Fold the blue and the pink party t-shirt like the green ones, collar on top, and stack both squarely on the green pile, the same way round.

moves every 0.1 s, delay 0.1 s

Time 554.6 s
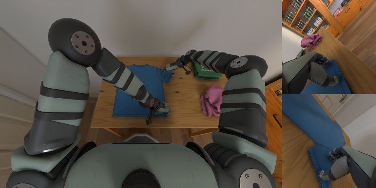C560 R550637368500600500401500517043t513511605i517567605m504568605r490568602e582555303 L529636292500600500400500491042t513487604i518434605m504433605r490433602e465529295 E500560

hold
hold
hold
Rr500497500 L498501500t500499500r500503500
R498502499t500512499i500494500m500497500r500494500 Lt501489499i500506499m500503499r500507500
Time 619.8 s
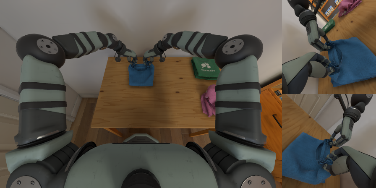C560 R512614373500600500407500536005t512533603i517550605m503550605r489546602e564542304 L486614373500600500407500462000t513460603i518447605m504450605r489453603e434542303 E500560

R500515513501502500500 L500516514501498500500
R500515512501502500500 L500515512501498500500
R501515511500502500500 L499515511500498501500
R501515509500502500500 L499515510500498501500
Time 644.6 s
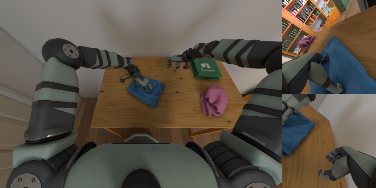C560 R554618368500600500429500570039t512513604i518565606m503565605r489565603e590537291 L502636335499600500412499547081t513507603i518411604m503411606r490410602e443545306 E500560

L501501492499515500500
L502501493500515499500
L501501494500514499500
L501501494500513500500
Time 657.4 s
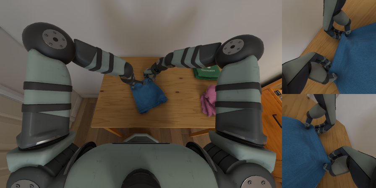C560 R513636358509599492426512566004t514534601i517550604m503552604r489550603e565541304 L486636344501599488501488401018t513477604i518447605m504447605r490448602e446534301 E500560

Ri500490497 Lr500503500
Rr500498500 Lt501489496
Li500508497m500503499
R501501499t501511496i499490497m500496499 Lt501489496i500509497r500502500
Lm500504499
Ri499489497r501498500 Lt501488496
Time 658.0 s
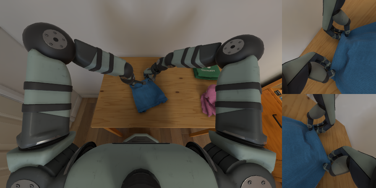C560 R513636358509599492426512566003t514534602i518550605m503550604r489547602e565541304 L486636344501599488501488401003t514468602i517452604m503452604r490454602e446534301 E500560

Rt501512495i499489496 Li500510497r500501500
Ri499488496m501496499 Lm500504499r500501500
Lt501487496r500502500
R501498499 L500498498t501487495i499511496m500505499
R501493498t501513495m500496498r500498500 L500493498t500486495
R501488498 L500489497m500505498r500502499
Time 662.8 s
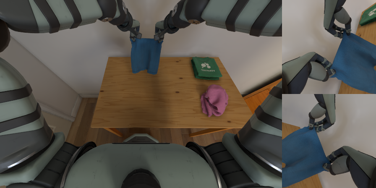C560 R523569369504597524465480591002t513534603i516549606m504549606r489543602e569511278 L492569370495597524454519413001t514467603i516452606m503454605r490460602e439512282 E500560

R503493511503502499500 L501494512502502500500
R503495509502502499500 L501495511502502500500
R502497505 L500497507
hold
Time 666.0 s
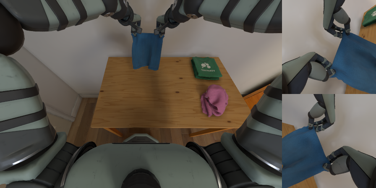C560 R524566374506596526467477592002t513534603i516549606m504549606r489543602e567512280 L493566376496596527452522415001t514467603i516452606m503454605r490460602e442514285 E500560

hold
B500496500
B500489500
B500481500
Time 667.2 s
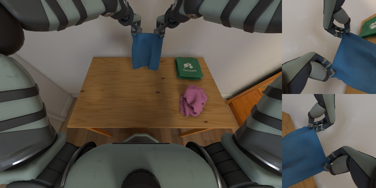C560 R524566375506596527467477592002t513534603i516549606m504549606r489543602e564512280 L493566376496596527452522415001t514467603i516452606m503454605r490460602e439514285 E500560

B500433500
B500432501
B500433500
B500435500
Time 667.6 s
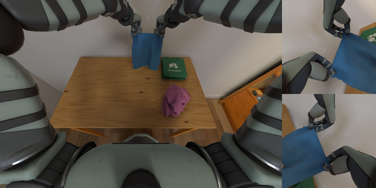C560 R524566374506596527467477592002t513534603i516549606m504549606r489543602e563512280 L493566376496596527452522415001t514467603i516452606m503454605r490460602e438514285 E500560

B500437500
R499500499500500500500 B500441500
B500445500
B501451500
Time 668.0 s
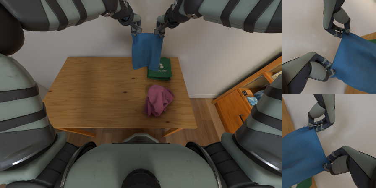C560 R524566375506596527467477592002t513534603i516549606m504549606r489543602e563512280 L493566376495596527452522415001t514467603i516452606m503454605r490460602e438514285 E500560

B501457501
B500464500
B500471500
B500479500
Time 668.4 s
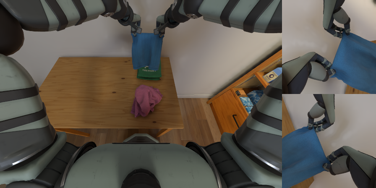C560 R524566375505596526467477592002t513534603i516549606m504549606r489543602e564512280 L493566376495596527452522415001t514467603i516452606m503454605r490460602e439514285 E500560

B500487500
hold
hold
R498499499 L498499499 B500500500
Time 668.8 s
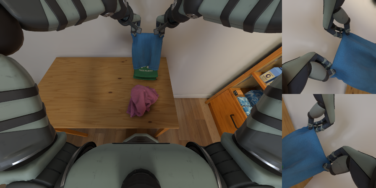C560 R524566375505596527467477592002t513534603i516549606m504549606r489543602e566512280 L493566376495596527452522415001t514467603i516452606m503454605r490460602e441514285 E500560

L499499499500500500500
hold
hold
hold
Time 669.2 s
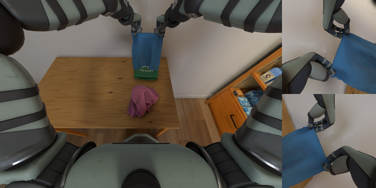C560 R524566375506596527467477592002t513534603i516549606m504549606r489543602e566512280 L494566376495596527451522415001t514467603i516452606m503454605r490460602e442514285 E500560

hold
hold
hold
hold
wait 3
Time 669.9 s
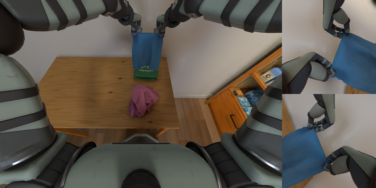C560 R524566375506596527467477592002t513534603i516549606m504549606r489543602e567512280 L494566376496596527451522415001t514467603i516452606m503454605r490460602e442514285 E500560

hold
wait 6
R500501504502500500500 L499501504502500500500
R500501510504500500500 L500502510504500500500
R501502514506500500500 L500502514506499500500
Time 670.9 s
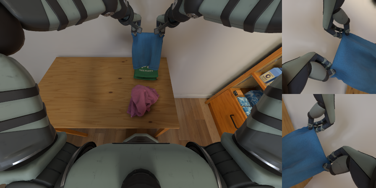C560 R524566376506596528467476591002t513534603i516549606m504549606r489543602e567512280 L494566377496596528451523416001t514467603i516452606m503454605r490460602e442514285 E500560

R501502515507500500500 L499502516507499500500
R501502516507500499500 L499502517507500499500
R501501517507500499500 L499502518507500499500
R501501519508500500500 L499502519508499500500
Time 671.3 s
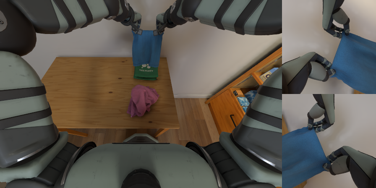C560 R525566382506593536467468589002t513534603i516549606m504549606r489543602e565514283 L494567384496593537451531418001t514467603i516452606m503454605r490460602e443517288 E500560

R501502520508500500500 L500502520508499500500
R502502520508500500500 L500502521508500500500
R502502520509500499500 L499503521509500499500
R501502521509500499500 L499503521509499499500
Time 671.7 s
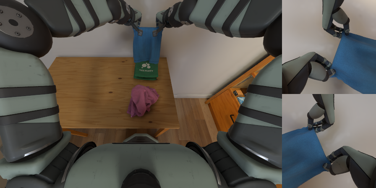C560 R525567392506588546467458585002t513534603i516549606m504549606r489543602e564518288 L495567393496588547451540422001t514467603i516452606m503454605r490460602e445521292 E500560

R501502521509500500500 L499502521509499500500
R502502521509500500500 L499502521509500500500
R502502520508500499500 L500502520508500500500
R502502519508500499500 L499503520508499500500
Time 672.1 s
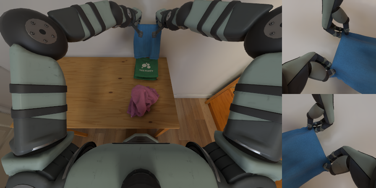C560 R526567401507582557467448579002t513534603i516549606m504549606r489543602e562523293 L495568402497581558452550428001t514466603i516452606m503454605r490460602e448527296 E500560

R502502518508500500500 L498502519508499499500
R502502517507500500500 L499502517508500499500
R501501516507500500500i500485494 L499502516507500500500
R501501514507500500500 L498502514506499500500
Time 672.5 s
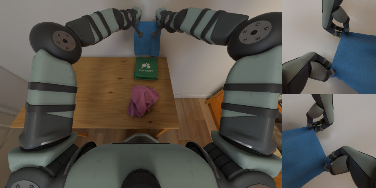C560 R526568410507575565467440573002t513534603i516549606m504549606r489543602e560528297 L496568411498575567452558434000t514466603i516452606m503454605r490460602e451534301 E500560

R502501512506500500500 L498502512505499499500
R502501506 L499501507504500500500
R501500501 L498500501502500500500
hold
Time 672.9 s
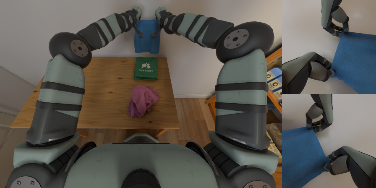C560 R526569415507570571467435568002t513534603i517549606m504549606r489543602e558533300 L496569417498570571452562438000t514466603i516452606m503454605r490460602e453540303 E500560

hold
L498500499
hold
R501501499
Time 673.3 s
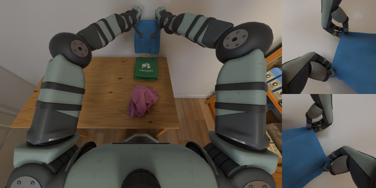C560 R526568415507570571467435568002t513534603i517549606m504549606r489543602e558533300 L496568417498569572452563438000t514466603i516452606m503454605r490460602e453540303 E500560

hold
hold
hold
hold
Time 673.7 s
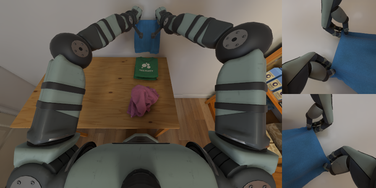C560 R526568415507570571467435568002t513534603i517549606m504549606r489543602e558533300 L496569417498570572452563438000t514466603i516452606m503454605r490460602e453540303 E500560

hold
hold
hold
hold
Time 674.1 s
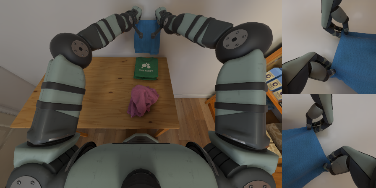C560 R526568415507570571467435568002t513534603i517549606m504549606r489543602e558533300 L496569417498570572452563438000t514466603i516452606m503454605r490460602e453540303 E500560

hold
hold
hold
hold
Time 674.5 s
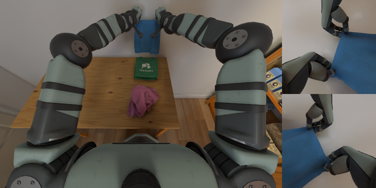C560 R526568415507570571467435568002t513534603i517549606m504549606r489543602e558533300 L496569417498570572452563438000t514466603i516452606m503454605r490460602e453540303 E500560

hold
hold
hold
hold
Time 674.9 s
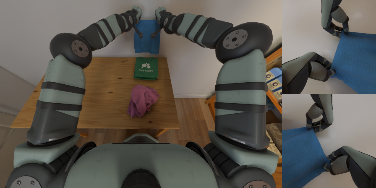C560 R526568415507570571467435568002t513534603i517549606m504549606r489543602e558533300 L496569417498570572452563438000t514466603i516452606m503454605r490460602e453540303 E500560

hold
hold
hold
R501501499 L498501499
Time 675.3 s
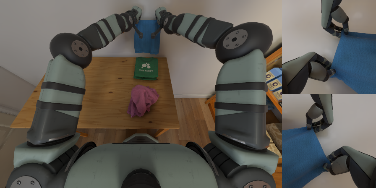C560 R526568415507570571467435568002t513534603i517549606m504549606r489543602e558533300 L496569417498570572452563438000t514466603i516452606m503454605r490460602e453540303 E500560

R501505501 L498506500
R501510502 L497511502
R500513502 L497513503
R501512502 L498512502
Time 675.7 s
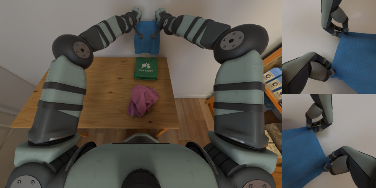C560 R526571416507570571466435568002t513534603i517549606m504549606r489543602e558535301 L496571418498570572452563438000t514466603i516452606m503454605r490460602e454542304 E500560

R501510500 L498511500
R501509498 L498510498
R501508497 L497509497
R501507495500501500500 L497508495499499500500
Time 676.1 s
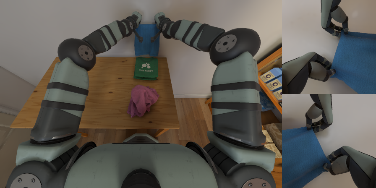C560 R526575417507570571466435568002t513534603i517549606m504549606r489543602e557537302 L496575418498570572452563438000t514466603i516452606m503454605r490460602e454544305 E500560

R500507491499501500500 L498507491
R500506486498500500500 L498505486499500500500
R500504483e509495497 L498505483498500500500
R500505481499500500500e510495496 L498504482e489492497
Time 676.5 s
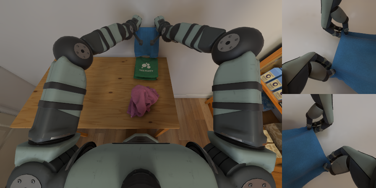C560 R526578414508571570467436569002t513534603i517549606m504549606r489543602e558535301 L496579415498571571452562437000t514466603i516452606m503454605r490460602e452542304 E500560

R501506482498500500500 L498506482
R500507483 L498507483498500500500
R500507484498500500500 L498507484
R500507484498500500500 L498508484498500500500
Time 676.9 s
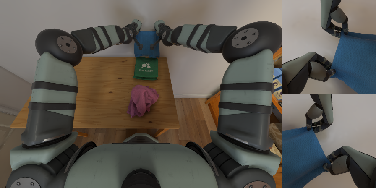C560 R526581407507573568467437570002t513534603i517549606m504549606r489543602e562532299 L496581408498572569452560436000t514466603i516452606m503454605r490460602e448537302 E500560

R500507483498500500500 L498508484497499500500
R500507483498500500500 L498508483
R500508483498500500500 L499508483498500500500
R500509482498500500500 L499508483498500500500
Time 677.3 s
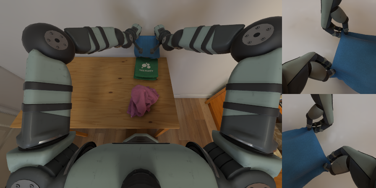C560 R525584401507575566467439572002t513534603i517549606m504549606r489543602e564529297 L495584402498574567452558434000t514466603i516452606m503454605r490460602e445533300 E500560

R499509483498500500500 L498509484498500500500
R499509484498500500500 L498510484498500500500
R500510484497500500500 L498510485497500500500
R500510484 L499510485497500500500
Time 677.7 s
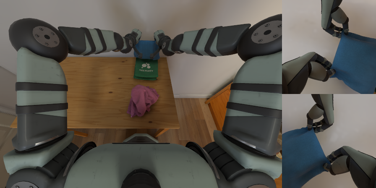C560 R525588394507576564467441574002t513534603i517549606m504549606r489543602e566528296 L495588395498576565452556433000t514466603i516452606m503454605r490460602e443531299 E500560

R500510485498500500500 L499510485498499500500
R500510486497500500500 L499511485498499500500
R500511486497500500500 L499511486497500500500
R499511486498500500500 L499511487497500500500
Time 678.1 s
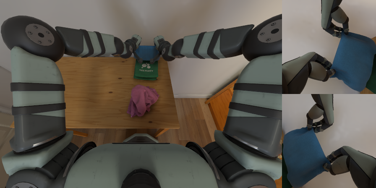C560 R525593388507579561467444576002t513534603i517549606m504549606r489543602e567527295 L495593389498578562452554430000t514466603i516452606m503454605r490460602e442530298 E500560

R499512486498500500500 L499512487498500500500
R500512486497500500500 L499512486498500500500
R500512486497500500500 L500512486497500500500
R500511488e504505503 L500511488
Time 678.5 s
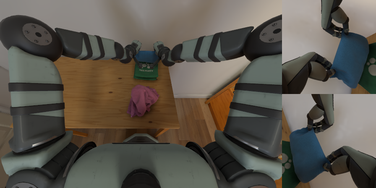C560 R525598383507581558467447578002t513534603i517549606m504549606r489543602e568527294 L494598384498581559452551429000t514466603i516452606m503454605r490460602e441529298 E500560

R500507492499500500500 L500508492499500500500
hold
hold
R500499499
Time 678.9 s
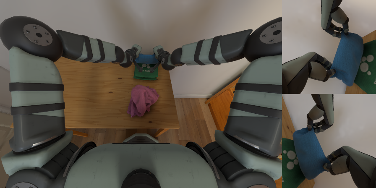C560 R525602380507582557467448579002t513534603i517549606m504549606r489542602e569528295 L495602381498582557452549428000t514466603i516452606m503454605r490460602e441530298 E500560

hold
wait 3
R500503495499501500500 L499503495499500500500
R500507492498501500500 L499507492498500500500
R499510490498500500500 L499509490498500500500
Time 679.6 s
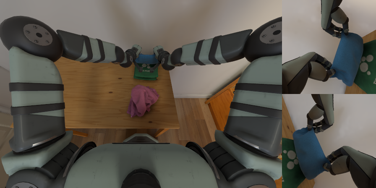C560 R525602379507582556467449579002t513534603i517549606m504549606r489542602e569528295 L495603380498582557452549427000t514466603i516452606m503454605r490460602e441530298 E500560

R500511490497500500500 L499511490498500500500
R500512489497500501500 L499512489497500500500
R500512489497500501500 L499512489496500500500
R500512488497500500500 L500512489496500500500
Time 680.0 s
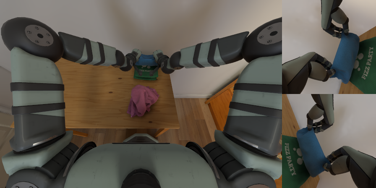C560 R525607375507585553468452581002t513534603i517549606m504549606r489542602e569529296 L494607376498584554452546426000t514466603i516452606m503454605r490460602e441531299 E500560

R500512488497500500500 L500512489497500500500e498507504
R499512489497500500500 L500513488497500500500
R499512489496500500500 L499513489497500500500
R499512489496500500500m500493497 L499512490497500500500
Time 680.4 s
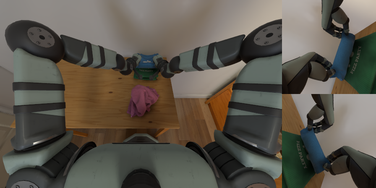C560 R525613371507587549468456584002t513534603i517549606m504549606r489542602e569530297 L494613371498587549452542423000t514466603i516452606m503454605r490460602e440532300 E500560

R500512490496500500500 L499512490496500501500
R500512491497500500500 L500511490496500501500
R500511491497500500500r500499500 L500511490496500500500
R500510491497500500500 L499510491497500500500
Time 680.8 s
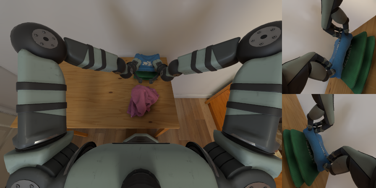C560 R524618366507590544468460586002t513534603i517549606m503549606r489542602e569532298 L494619367497590544452538421000t514466603i516452606m503455605r490460602e441534301 E500560

R500509492496500500500 L499509493497500500500
R500508493497500500500 L500509493497500500500
R500507494497500500500 L500508493497500500500
R500507494 L499507494497500500500
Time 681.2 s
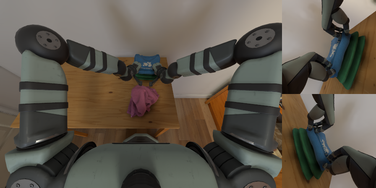C560 R524623363507592540468465588002t513534603i517549606m503548606r489542602e568533298 L494623364497592540452534419000t514466603i516452606m503455605r490460602e441535301 E500560

R500506495498500500500t502517493 L499506495
R500504496
R500502498 L500503497
hold
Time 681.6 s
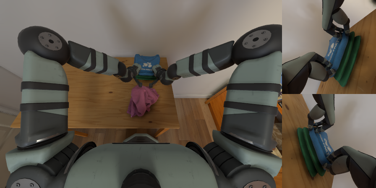C560 R524625362506593537468467589002t513533604i516549606m503548605r489542602e568534299 L494625363497592538452532419001t515467603i516452606m503455605r490460602e441536302 E500560

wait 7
R500500497 L499501497
R500499496 L499500496
R500499495 L500499495
R500498495 L500498494499500500500t500485494
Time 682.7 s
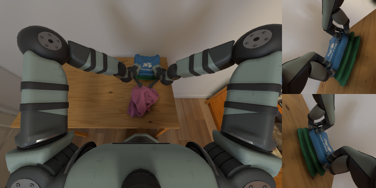C560 R524625361506593537468467589002t513534604i516549606m503548605r489542602e568533299 L494625362497592538452532419001t515467603i516452606m503455605r490460602e441535302 E500560

R500498496t501510496i501491496m500498498r500504500 Lt499491497i501508497m500501499r499496500
R500498497t500498499i501501498m500505499r500510500 L499499497t498503500i501498499m500493500r499488500
R500499497t499488501i501508499m500509500r500513500 L499499498t498512501i501491499m500488500r500485500
Rt499487501i500508500m500509500r501509500 L500498498t498513502i501490500m500489501
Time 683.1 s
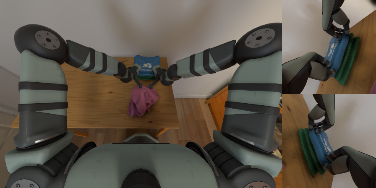C560 R524624360507593537468467589004t514533603i518550606m503549605r489545602e568532298 L494624361497593537452531418003t515467603i517451606m503453604r489456602e441534301 E500560

R500498498t499488501i500508500r500508500 L500498498t498512501i501491500m500491501r501492500
Rt500495500i500504500 L500498498t499505501i500496500m500497501
R499498498t500499500i500501500 L500498498t500501500i500499500
R499498498i500499500 L500498498i500501500m500501500r500499500
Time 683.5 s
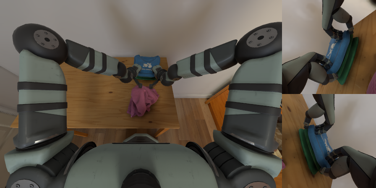C560 R524624359507593537468467589026t512520604i518559605m503558605r489557602e569532298 L494624360497593537452531418027t512480605i518441605m503441605r490443602e441534301 E500560

R500498498 L500498498
R500498498 L500498498i500501500
R500499496 L500498496
R500499495 L500499495
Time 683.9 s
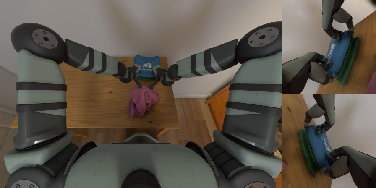C560 R524624359507593537468467589025t513521604i518558605m503558605r489558602e569532298 L494624360497593537452531418025t513480605i518442605m503442605r490442602e441534301 E500560

R500499494 L500499494
R501498494 L499499494
R501498493 L499499493
R501498493 L499499492
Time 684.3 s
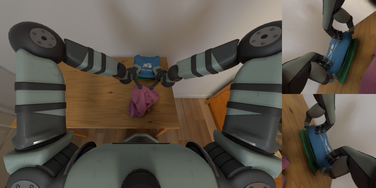C560 R525623357507593537468467589025t513521604i518558605m503558605r489558602e569531297 L494623358497593537452532418025t513480605i518442605m503442605r490442602e440533300 E500560

R501498492 L499498492
R501498491 L498497491
R502496490e506499497 L498495490
R502494489 L498494490
